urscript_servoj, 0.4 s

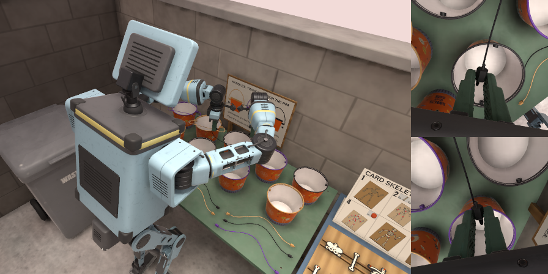R joints 102 32 -80 70 84 -98 -77, 586 -245 253, 0 -2 -100, 91 42 -1, 13. L joints 102 -2 -81 67 85 -98 4, 496 -64 252, -1 0 -100, -90 -43 1, 12. Torso joints 490. Base. Camera -404 -659 1081, 62 45 -64, 62 -78 5
servoj([1.7737, 0.5593, -1.3936, 1.2284, 1.4684, -1.7126, -1.3471]) # right
rq_move(226) # right
servoj([1.7733, -0.0333, -1.4075, 1.1777, 1.4793, -1.7066, 0.0722]) # left
rq_move(226) # left
set_torso([0.490])
set_base([0.000, 0.000, 0.0000])

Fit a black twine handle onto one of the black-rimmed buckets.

servoj([1.7749, 0.5659, -1.3924, 1.2475, 1.4689, -1.7144, -1.3351]) # right
rq_move(254) # right
servoj([1.7740, -0.0252, -1.4060, 1.1981, 1.4799, -1.7081, 0.0843]) # left
rq_move(254) # left
set_base([0.065, -0.012, 0.0289])
